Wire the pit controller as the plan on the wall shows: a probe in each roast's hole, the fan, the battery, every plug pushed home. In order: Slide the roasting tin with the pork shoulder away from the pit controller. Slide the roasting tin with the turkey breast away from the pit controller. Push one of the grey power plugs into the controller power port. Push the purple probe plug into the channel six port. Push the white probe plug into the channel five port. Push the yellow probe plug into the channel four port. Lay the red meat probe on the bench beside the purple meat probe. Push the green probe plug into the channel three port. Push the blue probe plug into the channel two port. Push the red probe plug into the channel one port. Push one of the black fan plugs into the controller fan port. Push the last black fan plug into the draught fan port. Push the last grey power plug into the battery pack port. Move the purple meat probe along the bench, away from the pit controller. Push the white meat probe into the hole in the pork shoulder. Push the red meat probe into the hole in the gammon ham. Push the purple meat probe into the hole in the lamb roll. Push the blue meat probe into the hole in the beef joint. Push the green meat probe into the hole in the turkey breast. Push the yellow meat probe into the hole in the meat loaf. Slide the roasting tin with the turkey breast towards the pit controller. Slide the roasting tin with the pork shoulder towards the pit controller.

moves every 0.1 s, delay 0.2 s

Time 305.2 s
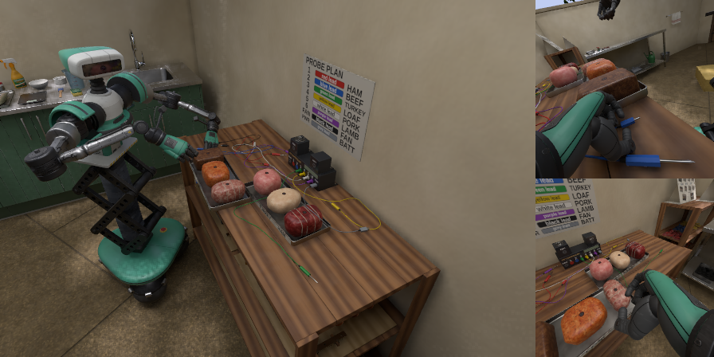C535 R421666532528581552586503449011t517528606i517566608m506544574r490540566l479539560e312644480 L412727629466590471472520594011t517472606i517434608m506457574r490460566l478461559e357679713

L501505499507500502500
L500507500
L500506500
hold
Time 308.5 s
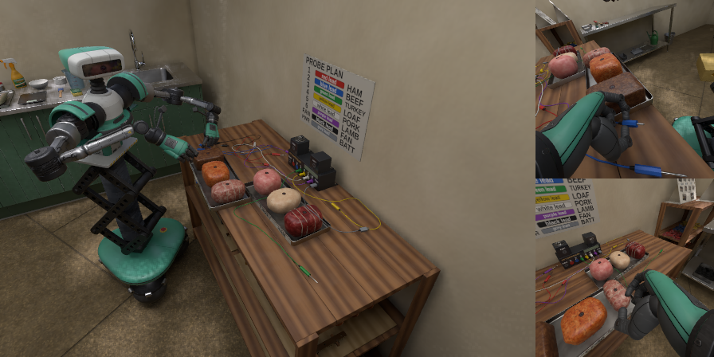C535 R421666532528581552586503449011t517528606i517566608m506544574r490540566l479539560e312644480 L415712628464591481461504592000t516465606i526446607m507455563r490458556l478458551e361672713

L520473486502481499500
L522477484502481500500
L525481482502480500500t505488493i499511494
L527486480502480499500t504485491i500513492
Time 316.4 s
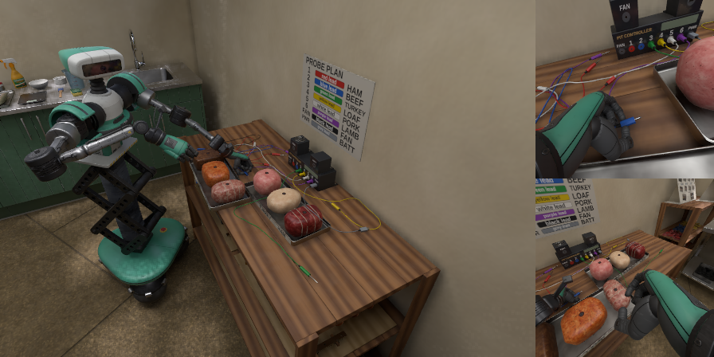C535 R421666532528581552586503449011t517528606i517566608m506544574r490540566l479539560e312645480 L471728584521591464420495441002t517466606i518442608m507456574r490460566l478461559e383677648

Lt503480486i504518487r500500497
L499499500t503478485i504520486m500500497l501500497
L499492500t503478486i505521486m500500497r500500497
L500480503t503480488i504520487m500500497r500500497l501500498
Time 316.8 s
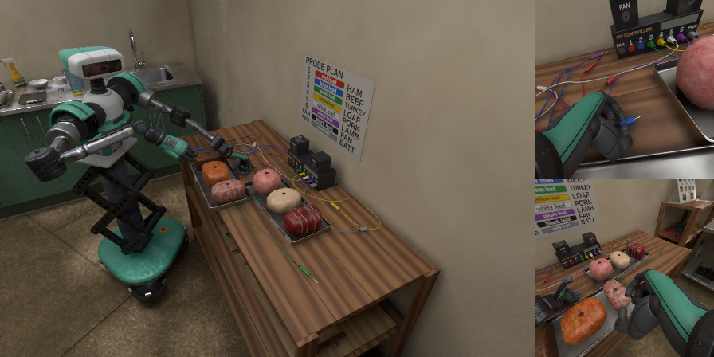C535 R421666532528581552586503449011t517528606i517566608m506544574r490540566l479539560e312645480 L471729583520591464420495441000t518464605i519442606m507456572r490460563l479461557e383677648

L500468507t502484491i503517490m500500497r500500497l500500498e507489515
L498464519499498501500t502488493i503513492m500500497r500500497l500500498
L497466535498492502500t501490494i502511493m500500497l500500498
L496470547496487502500t502487493i503514492m500500497r500499497l500499498
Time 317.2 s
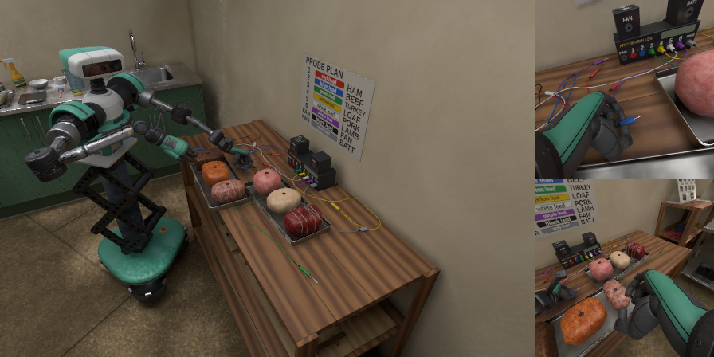C535 R421666532528581553586503449011t517528606i517566608m506544574r490540566l479539560e312645480 L471718587521591464420494440000t518464606i518443607m507456568r490460560l479461554e385674654

L496473553495485502500t502484491i503516490m500500497l500499498
L495475554495484503500t502482489i504518489m500500497
L495475554496483503500t503480487i504519486m500499498r499499499l500499499e497495534
L495476553496483503500t503478485i504521484l500499499e496493532
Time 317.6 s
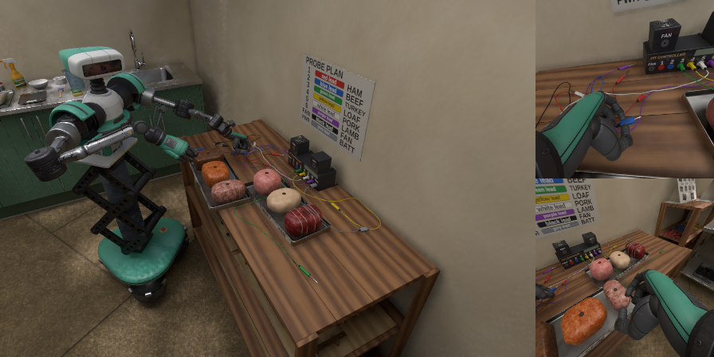C535 R421666532528581552586503449011t517528606i517566608m506544574r490540566l479539560e312645480 L470707607526589463434488426000t518464605i519443607m507456564r490459557l479460552e385674669

L496476554496483502500e495493531
L495476554495484503500r500499499l500499499
L495476554495484503500
L496478548496485502500
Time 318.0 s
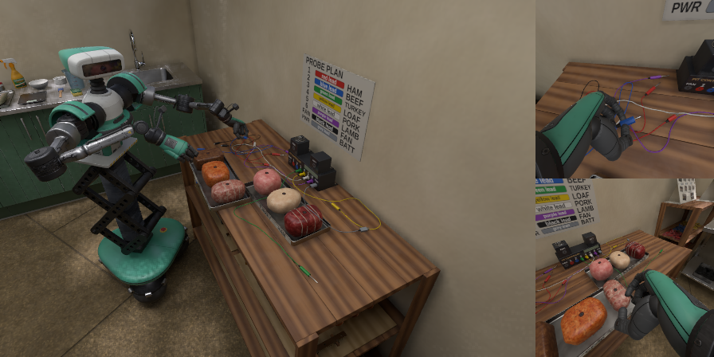C535 R421666532528581553586503449011t517528606i517566608m506544574r490540566l479539560e312645480 L468697628532588464453481414000t518464605i519443607m507455563r490458557l478459551e383672682

L497482538497488502500
L498488524498492502500
L499494511t503481488i504518487m500500499r500499499
Lt502486492i503515491m500499498l500499499
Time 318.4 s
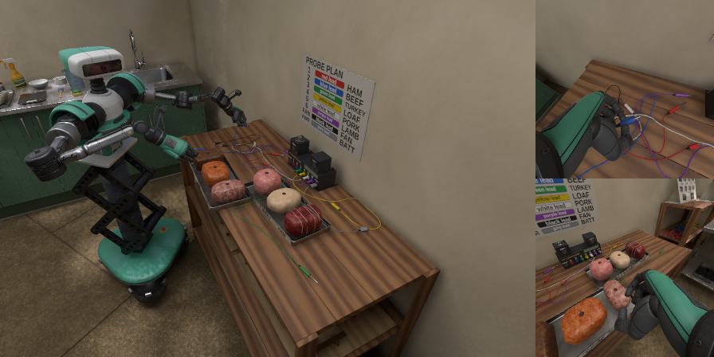C535 R421666532528581552586503449011t517528606i517566608m506544574r490540566l479539560e312645480 L467689644535587465469476408000t518464605i519443607m507455563r490458556l478458551e381670689

Lt501490495i502511494r500499498
Lt501491495i502510494r500499499
Lm500500501l501501500 B501499500
B503495501
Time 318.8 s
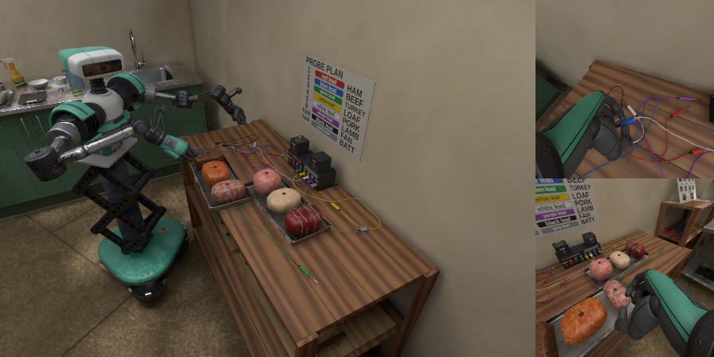C535 R421666532528581552586503449011t517528606i517566608m506544574r490540566l479539560e312645480 L467689645535587465470476408001t517464606i519443607m507454561r490457554l478457550e381670689

B507489501
Lr500500501l500500501 B511483502
B516477503
B520471504
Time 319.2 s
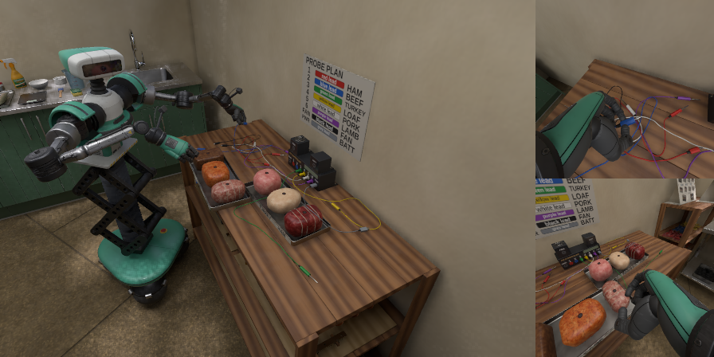C535 R423666529528581552586503450011t517528606i517566608m506544574r490540566l479539560e314645475 L468689641536587465470476408001t517465606i519443607m507454562r490456555l478458550e382670685

B523465504
B526460505
B530456506
B533452507
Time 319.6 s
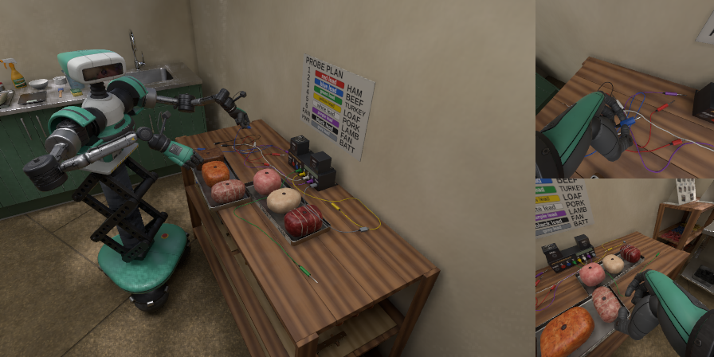C535 R431666515527581553587503451011t517528606i517566608m506544574r490540566l479539560e322645461 L475689628536587466471476407001t517465606i519443607m507454562r490456556l478458551e388670671

B535447507
B537443507
B540441507
B541439508
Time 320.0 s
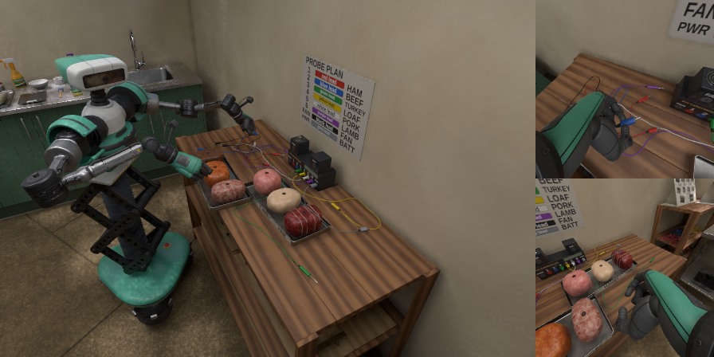C535 R443666495526581553588503452011t517528606i517566608m506544574r490540566l479539560e335645438 L484689609537587467473476407001t517465606i519443607m507454562r490456556l478458551e397670650

B543437509
B543436509
B544436508
B543436508
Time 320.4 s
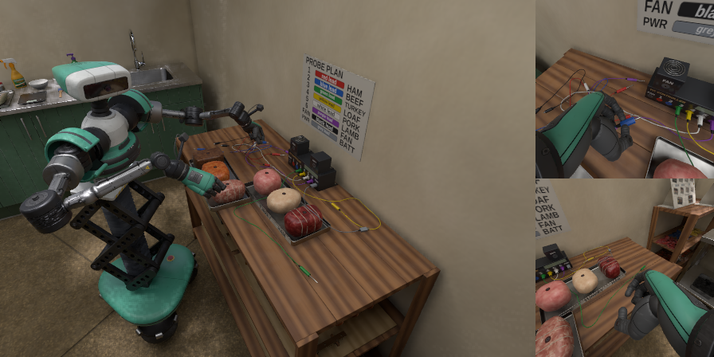C535 R458666470525581554589503455011t517528606i517566608m506544574r490540566l479539560e352645411 L497689585537587468475476406001t517465606i519443607m507454562r490456556l478458551e408670624

B543436508
B542437508
B541439508
B539442508
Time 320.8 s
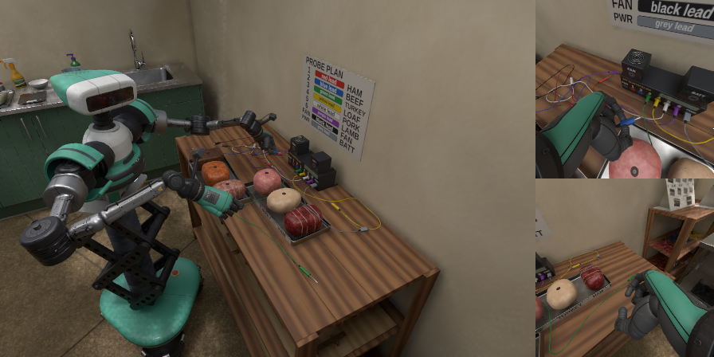C535 R474666445523581554590503457011t517528606i517566608m506544574r490540566l479539560e369645384 L510689561538587469477476406001t517465606i519443607m507454562r490456556l478458551e421670598

B537445507
B535448507
B532452506
B529457506
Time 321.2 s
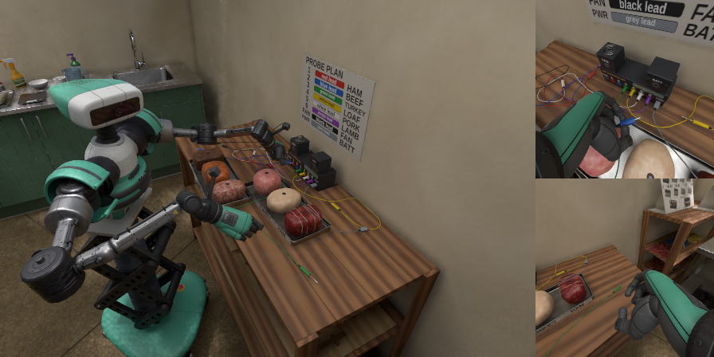C535 R488667423522581555591504458011t517528606i517566608m506544574r490540566l479539560e385645360 L522689540539587469479476405001t517465606i519443607m507454562r490456556l478458551e432670576

B525462505
B522467504
B518473503
B515479503
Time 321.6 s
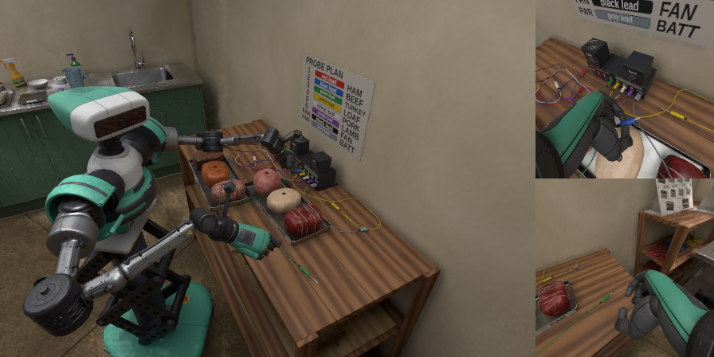C535 R499667408521581555592504460011t517528606i517566608m506544574r490540566l479539560e396645344 L531689526539587470481476405001t517465606i519443607m507454562r490456556l478458551e440670560

B510484502
B506490501
hold
hold
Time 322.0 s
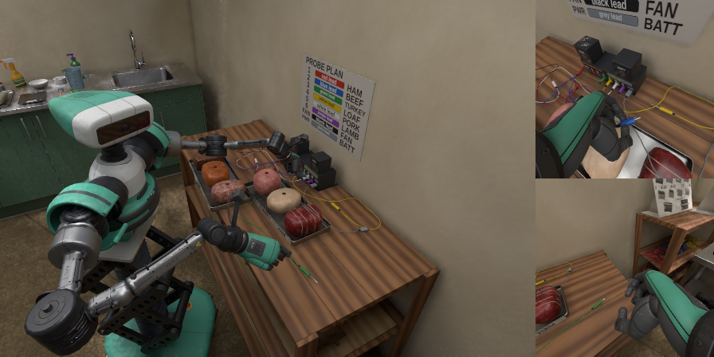C535 R504667402521581556592504460011t517528606i517566608m506544574r490540566l479539560e401645337 L535689519539587470481476405001t517465606i519443607m507454562r490456556l478458551e444670553

hold
hold
hold
hold
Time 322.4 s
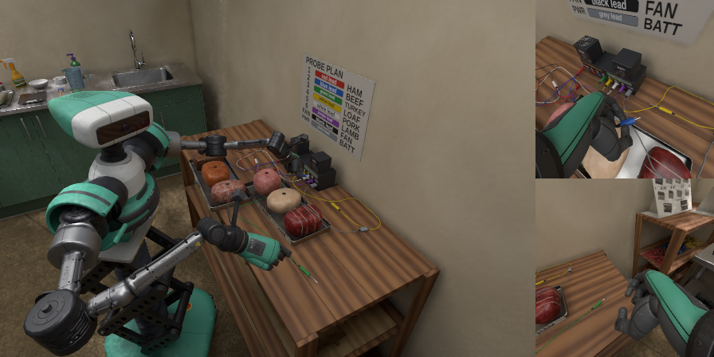C535 R503666403521581555592503460011t517528606i517566608m506544574r490540566l479539560e401645337 L535689520539587470481476405001t517465606i519443607m507454562r490456556l478458551e444670553

hold
hold
hold
hold
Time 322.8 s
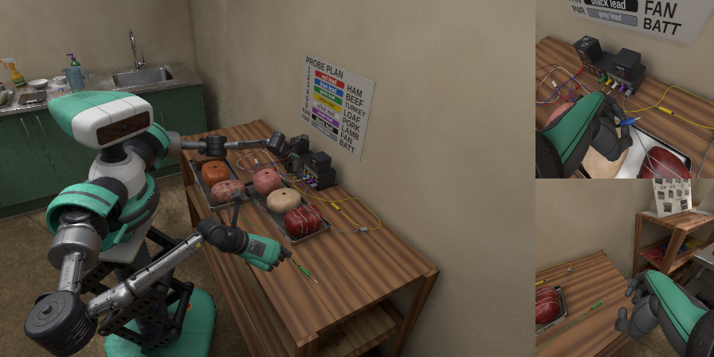C535 R503666402521581555592503460011t517528606i517566608m506544574r490540566l479539560e401645337 L535689520539587470481476405001t517465606i519443607m507454562r490456556l478458551e444670553

hold
L497500513499496501500
L493500528498492501500
L489499544497487502500
L487499552497485502500
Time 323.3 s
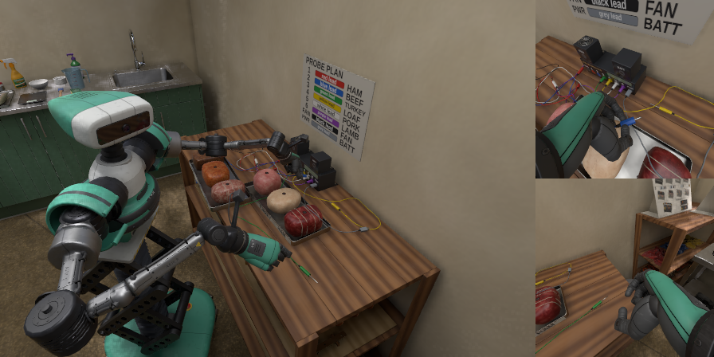C535 R503667402521581555592503460011t517528606i517566608m506544574r490540566l479539560e401645337 L534689523540587471485475404001t517465606i519443607m507454562r490456556l478458551e442670556

L487500557497483503500
L487502556497483503500t501491496i502511493e484495521
L487507555496483503500
L487512554497483502500
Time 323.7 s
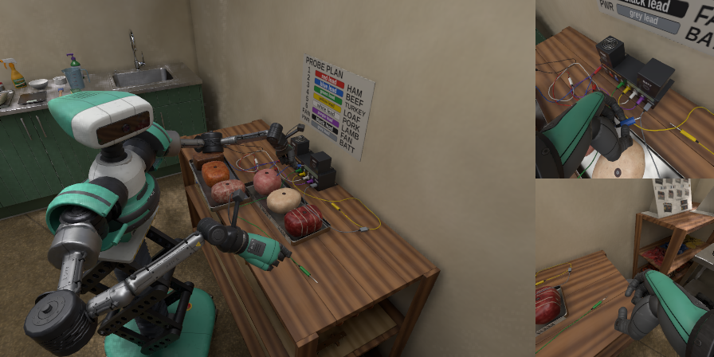C535 R503666402521581555592503460011t517528606i517566608m506544574r490540566l479539560e401645337 L529689544543587476506471405001t517465606i519443607m507454562r490456556l478458551e436669564

L488521552497483502500
L489529547497484503500
L491538541496484503500
L493543534497484502500
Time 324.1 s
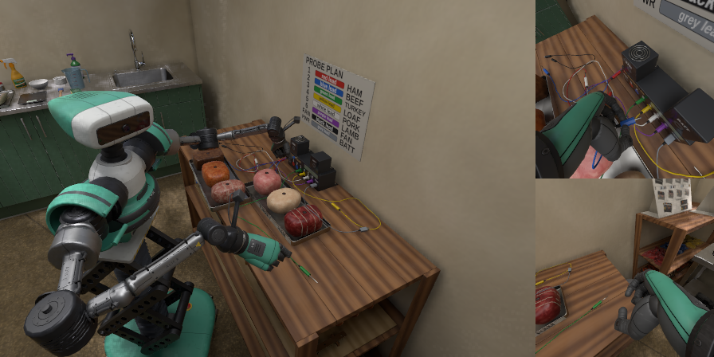C535 R503666402521581555592503460011t517528606i517566608m506544574r490540566l479539560e401645337 L524695566545587482529466410001t517465606i519443607m507454562r490456556l478458551e430670569

L497545526498489501500t501489495i502511492
L500543518t502486494i503514491m500501501e496508499
L502535511t502484491i501516489
L501526505t504481489i499516488
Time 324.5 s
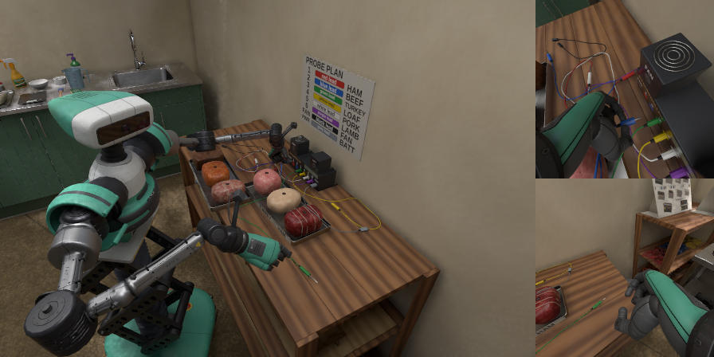C535 R503666402521581555592503460011t517528606i517566608m506544574r490540566l479539560e401645337 L522713579546588486545464419001t517465606i523444607m507454562r490456556l478458551e428674569

L501514501t505479487i503519485
Lt504483491i503516489m500499499
Lt503488494i502513492m500499498r499500499l500500499
Lt502491496i502510494
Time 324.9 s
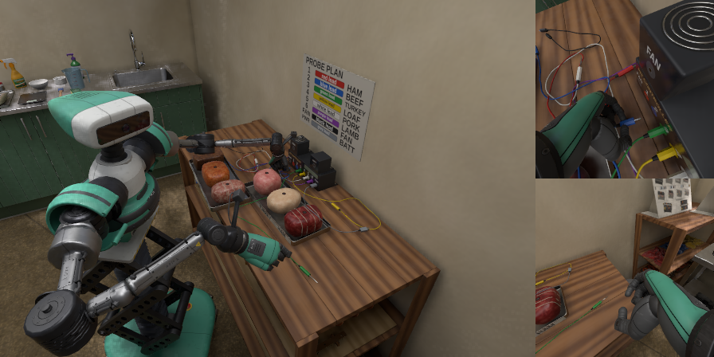C535 R503666402521581555592503460011t517528606i517566608m506544574r490540566l479539560e401645337 L523722581546588486545464418000t517464606i519443607m507455563r490456556l478458551e427676569

L500500500m499500500
Li501510493m500500501l501500500
hold
L501499500
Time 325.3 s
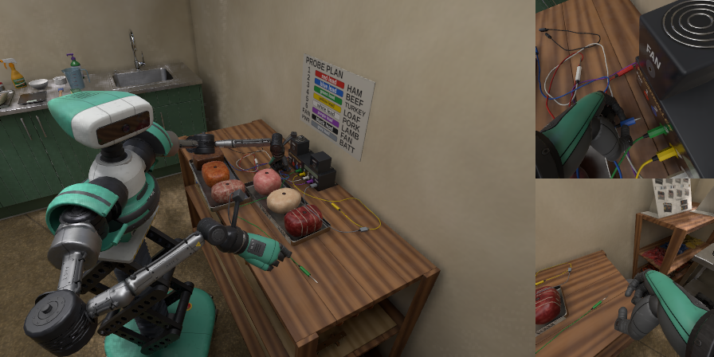C535 R503666402521581555592503460011t517528606i517566608m506544574r490540566l479539560e401645337 L523722581546588487545464418001t517465606i519443607m506454562r489457555l477458550e428676569

L505499503502498497500
L510500506503497495500
L511500506503497496500
L510500505502499497500
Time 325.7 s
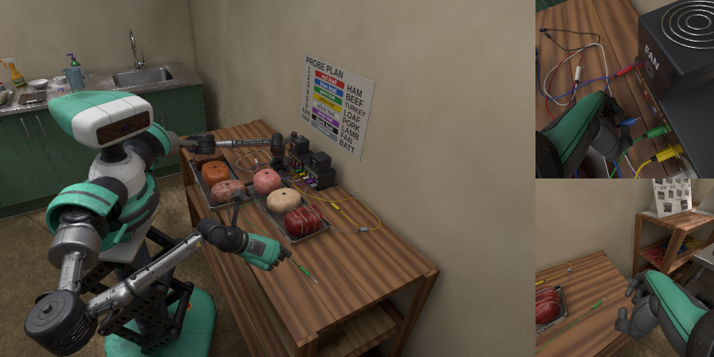C535 R503666402521581555592503460011t517528606i517566608m506544574r490540566l479539560e401645337 L524722582548587489546464419001t517465606i519443607m507454562r489457555l478458550e428676568

L506499503
hold
hold
hold
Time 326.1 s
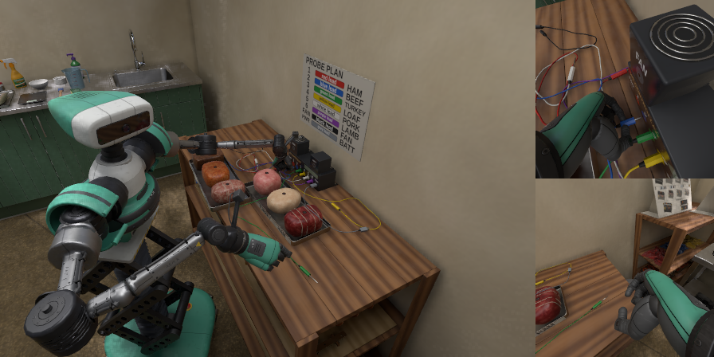C535 R503666402521581555592503460011t517528606i517566608m506544574r490540566l479539560e401645337 L528722584551585491545464418001t517465606i519443607m507454562r489457555l478458550e430676566

hold
hold
hold
L500500499
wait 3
L501500502498500502500
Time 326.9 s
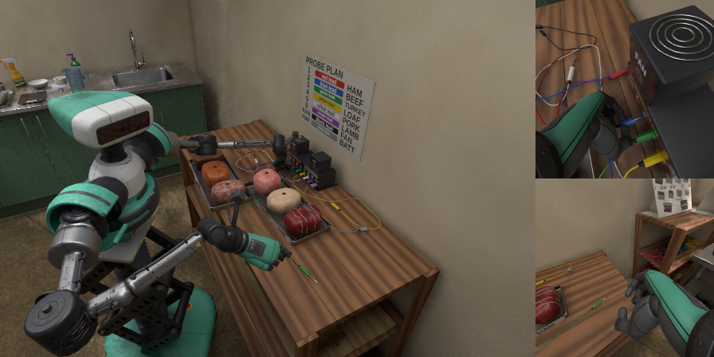C535 R503666402521581555592503460011t517528606i517566608m506544574r490540566l479539560e401645337 L528722584551585491545464418001t517465606i519443607m507454562r489457555l478458550e430676566

L502500503497500505500
L504499504
L506499503
L507499504
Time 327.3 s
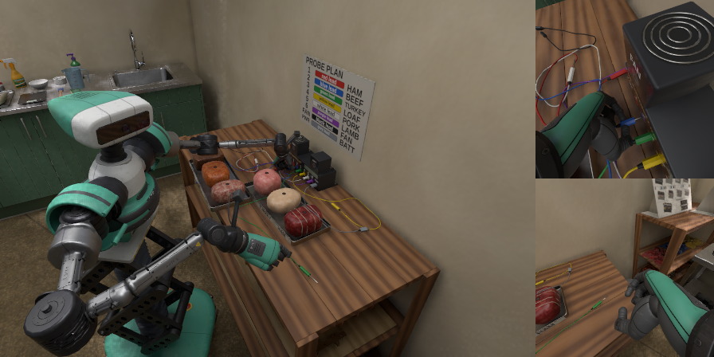C535 R503666402521581555592503460011t517528606i517566608m506544574r490540566l479539560e401645337 L529722585547587489547464419001t517465606i519443607m507454562r489457555l478458550e433674564

L507499504
L507499503t503487494i503512492m500501500r500500501l500500501
L507499502t503485492i503514490
L507498501t504483491i504517489
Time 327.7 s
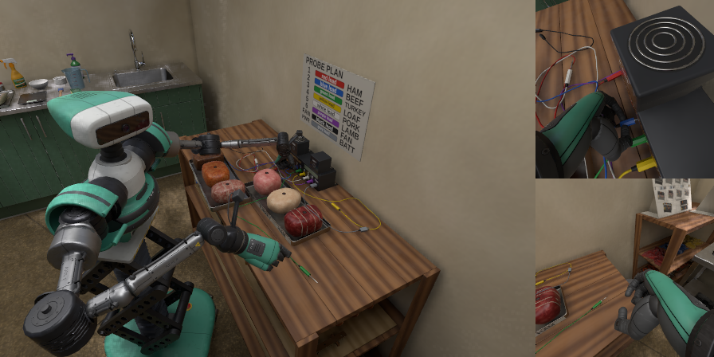C535 R503666402521581555592503460011t517528606i517566608m506544574r490540566l479539560e401645337 L531722586547587489547464419001t517465606i519443607m507454562r489457555l478458550e435673562

L507497501t504481489i504518487
L508498500t505479488i505520485
L509499500t505478486i505522483
L508500501t506479487
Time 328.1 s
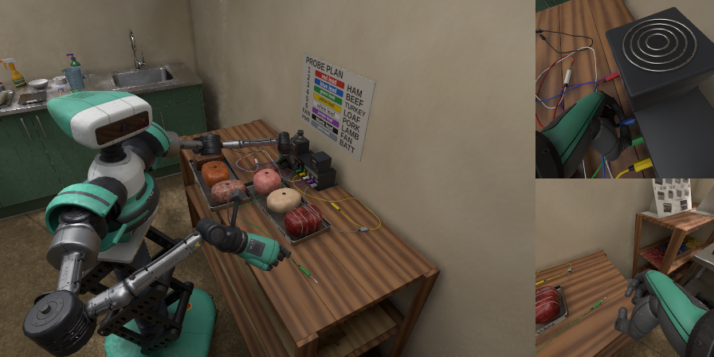C535 R503666402521581555592503460011t517528606i517566608m506544574r490540566l479539560e401645337 L531722586547588489548465420000t516464605i518443607m507455562r490457556l478458551e437673561

L507501501
L505500502
L504499503
hold
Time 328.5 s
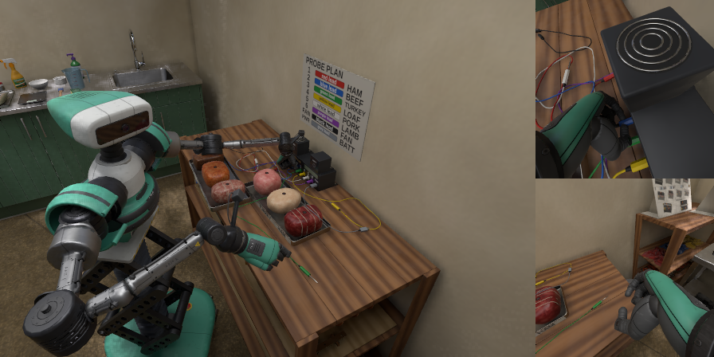C535 R503666402521581555592503460011t517528606i517566608m506544574r490540566l479539560e401645337 L532722586547587489548465419000t516463605i519443607m507455562r490457556l478458551e438672560

L505498503
L505498502
L505499501t505478485i505521485
L503500501
L500500501
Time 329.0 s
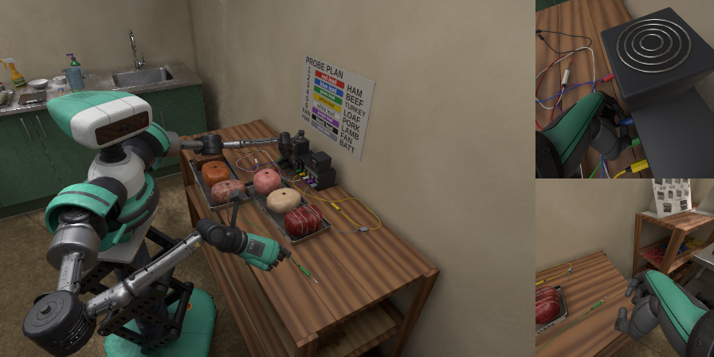C535 R503666402521580555592503460011t517528606i517566608m506544574r490540566l479539560e401645337 L532722586547587489547465419000t516463605i518442607m507455562r490457556l478458551e438672560

hold
hold
hold
L500500501t504483489i504517489
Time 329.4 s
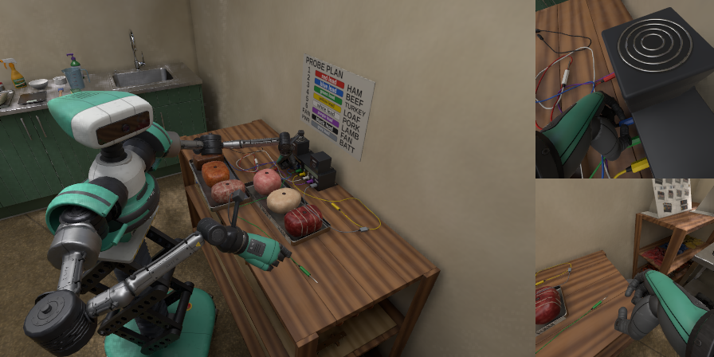C535 R503666402521581555592503460011t517528606i517566608m506544574r490540566l479539560e401645337 L532722586547587489547464419000t516463605i518443607m507455562r490457556l478458551e437673561

L499499501t501494497i501507497
L498495502t500501500i500500501
L497489503t500501500i500499500
L495481503t500501499i500498499
L493474501t500502500i500498499
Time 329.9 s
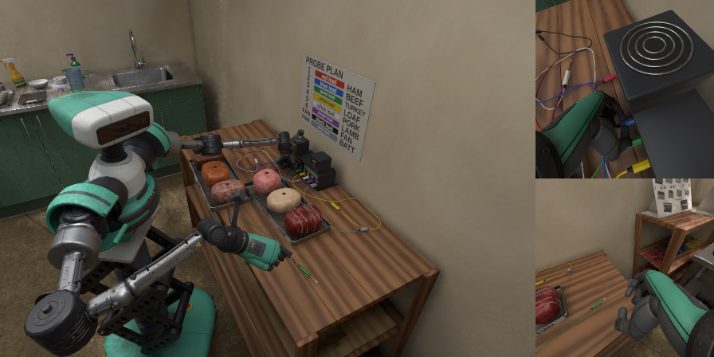C535 R503667402521581555592503460011t517528606i517566608m506544574r490540566l479539560e401645337 L532721587547587489547464419002t516465606i518442608m507455562r490457556l478458551e436673562

L491466497t500506502i499493500m500501505r500500503l500500502
L488461492t501506501m500502507r500502506l501502505e491490514
L482461487t501504500m500501509r501504505l501503506
L477466484r500502505l501501503
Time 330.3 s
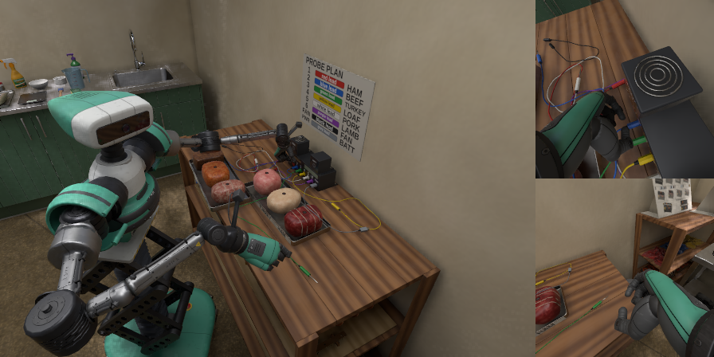C535 R503666402521581555592503460011t517528606i517566608m506544574r490540566l479539560e401645337 L528708586548587489547464419009t516470607i518436607m507456567r490457559l478458553e433670566

L479474485m499499504r500499503l500500502
L485481489m499500503r500499503l500500502
L492490494r500500502
Lm500500501
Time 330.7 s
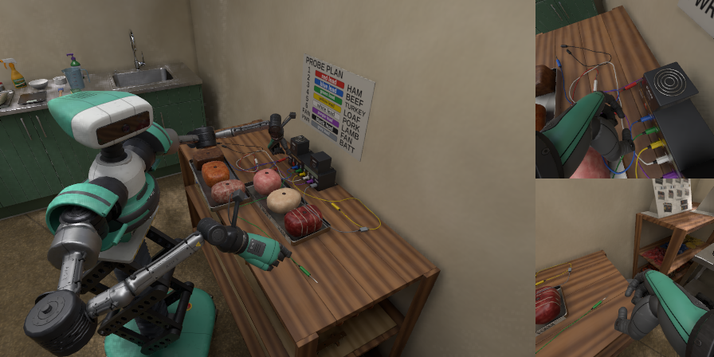C535 R503666402521581555592503460011t517528606i517566608m506544574r490540566l479539560e401645337 L520696580548587490547464419011t517472606i517435608m506457573r490459564l478460557e428668572

L500500499r500501501l501500501
hold
hold
Ll500501501
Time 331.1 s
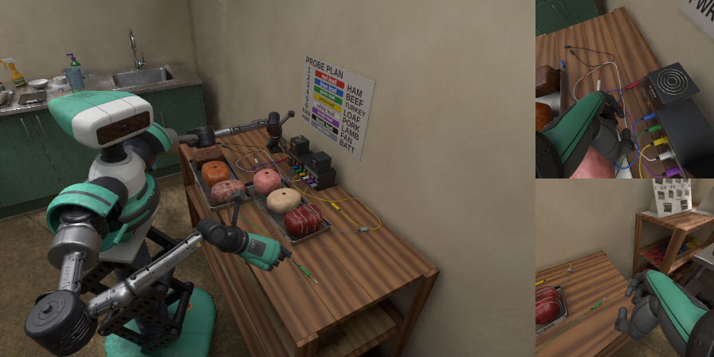C535 R503666402521581555592503460011t517528606i517566608m506544574r490540566l479539560e401645337 L520696579548587489547464419011t517472606i517434608m506457574r490460566l479460559e428668572

B502497499
B507491495
B515481489
B523470483
B530461479
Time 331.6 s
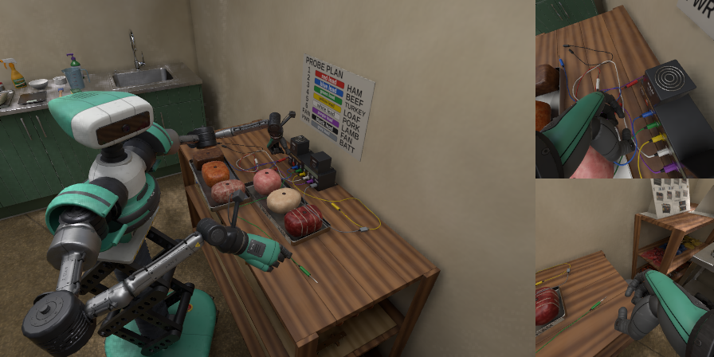C535 R504666398522581555591503459011t517528606i517566608m506544574r490540566l479539560e402645333 L523696575548587488546464419011t517472606i517434608m506457574r490460566l478461560e432668567

B534456475
B536453473
B536452473
B535453474
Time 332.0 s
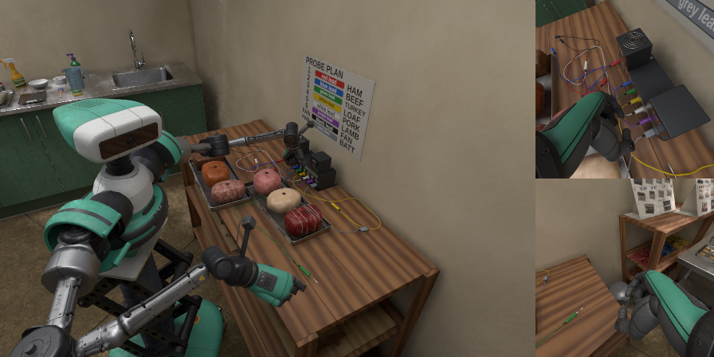C535 R513667370525581554588504453011t517528606i517566608m506544574r490540566l479539560e405645313 L543696545546587485540464416011t517472606i517434608m506457574r490460566l478461560e451668545

B532458476
B527465480
B520474486
B512485492
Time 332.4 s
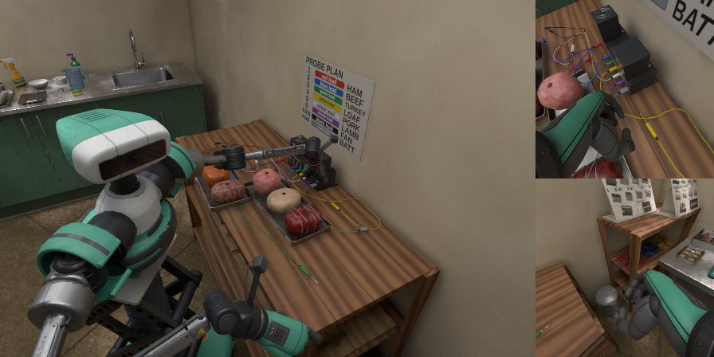C535 R518667342529580552585504447011t517528606i517566608m506544574r490540566l479539560e407645293 L560695515545587483535465413011t517472606i517434608m506457574r490460566l478461560e468668522

hold
hold
hold
hold
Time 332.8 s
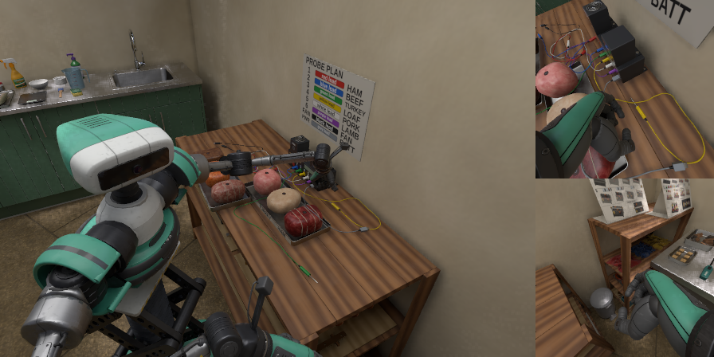C535 R519666337530581551584503446011t517528606i517566608m506544574r490540566l479539560e407645289 L563696509545587482534464413011t517472606i517434608m506457574r490460566l478461560e472668516

hold
hold
hold
hold
